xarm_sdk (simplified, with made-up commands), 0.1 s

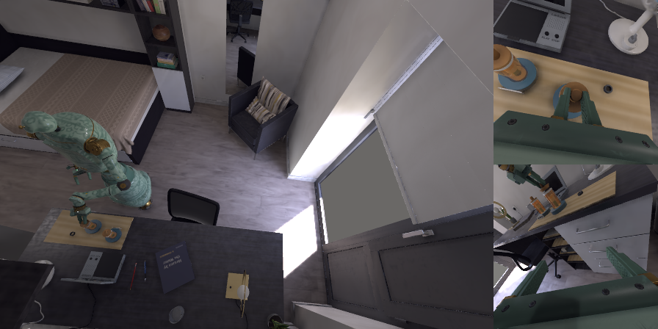R 197 -91 783, 70 61 -37, 52 -79 -31, 110. L 518 220 905, 61 10 -79, 16 -99 1, 20. Base. Camera 596 1337 2445, -52 -3 -85, -24 97 11
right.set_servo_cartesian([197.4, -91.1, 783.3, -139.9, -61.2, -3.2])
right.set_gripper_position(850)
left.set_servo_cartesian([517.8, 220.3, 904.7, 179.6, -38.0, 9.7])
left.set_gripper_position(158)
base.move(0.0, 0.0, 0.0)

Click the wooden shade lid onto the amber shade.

left.set_servo_cartesian([518.0, 220.3, 903.3, 179.6, -38.0, 9.7])
left.set_gripper_position(0)
base.move(-0.1, 0.1, 0.0)
